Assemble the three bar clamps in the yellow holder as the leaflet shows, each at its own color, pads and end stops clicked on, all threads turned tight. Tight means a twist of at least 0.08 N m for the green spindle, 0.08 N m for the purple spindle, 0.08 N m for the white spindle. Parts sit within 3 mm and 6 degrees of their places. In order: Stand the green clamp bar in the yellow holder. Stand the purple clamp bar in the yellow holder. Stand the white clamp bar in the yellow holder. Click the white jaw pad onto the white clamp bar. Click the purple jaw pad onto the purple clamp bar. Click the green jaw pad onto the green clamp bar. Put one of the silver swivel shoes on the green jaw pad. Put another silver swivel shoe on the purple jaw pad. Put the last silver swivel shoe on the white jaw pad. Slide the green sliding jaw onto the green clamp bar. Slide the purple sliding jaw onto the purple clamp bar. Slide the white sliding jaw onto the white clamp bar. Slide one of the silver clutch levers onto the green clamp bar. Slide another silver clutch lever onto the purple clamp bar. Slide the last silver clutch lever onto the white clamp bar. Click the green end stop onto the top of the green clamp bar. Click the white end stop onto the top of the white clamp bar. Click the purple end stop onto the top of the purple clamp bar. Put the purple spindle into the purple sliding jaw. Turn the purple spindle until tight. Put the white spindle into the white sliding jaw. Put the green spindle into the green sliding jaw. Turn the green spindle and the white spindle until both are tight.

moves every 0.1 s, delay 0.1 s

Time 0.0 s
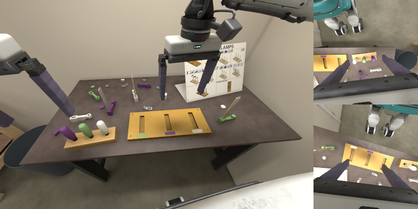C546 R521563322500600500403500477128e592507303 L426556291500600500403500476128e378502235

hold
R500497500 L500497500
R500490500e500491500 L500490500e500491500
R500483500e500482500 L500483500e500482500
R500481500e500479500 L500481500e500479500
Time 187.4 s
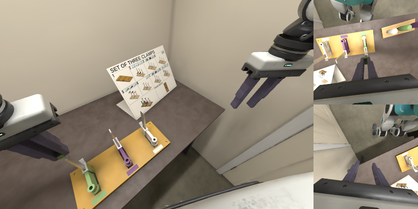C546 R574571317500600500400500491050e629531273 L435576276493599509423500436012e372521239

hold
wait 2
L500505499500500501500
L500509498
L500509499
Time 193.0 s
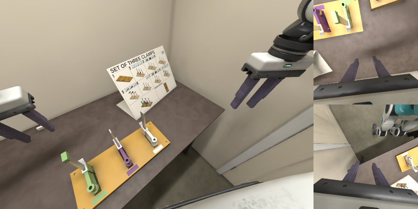C546 R574571317499600500400499491050e629531273 L397587297490599511422500437055e366532225

L451521528503501502500e500507502
L451522528502501502500e501506507
L452523528502501502500e502506511
L453523529502501502500e504505516
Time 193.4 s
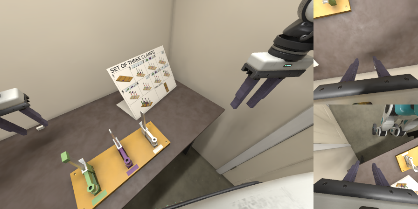C546 R574571317499600500400499491050e629531273 L375597309489599513421500438055e367534226

L452523529503500502500
L454523528503500502500
L460522524502501502500
L468519519
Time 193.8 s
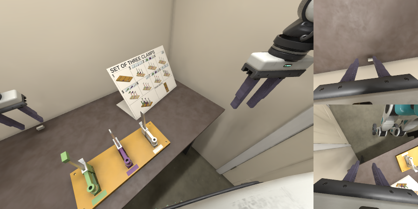C546 R574571317500600500400500491050e629531273 L354607320488598515421500439055e369537235

L480516513
L491513508
L497508504
L500502502501500501500
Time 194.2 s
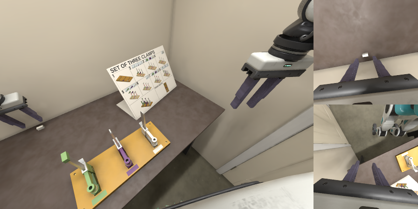C546 R574571317500600500400500491050e629531273 L344614326487598516420500439055e372540242

hold
L500500500
hold
hold
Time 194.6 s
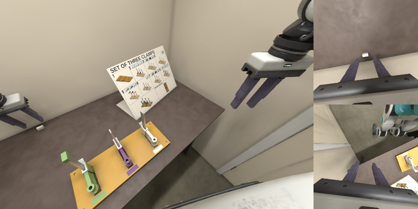C546 R574571317500600500400500491050e629531273 L344615326486598517420499439055e372540242

hold
L500507500
L500514500
L501520500
L500522501501500500500
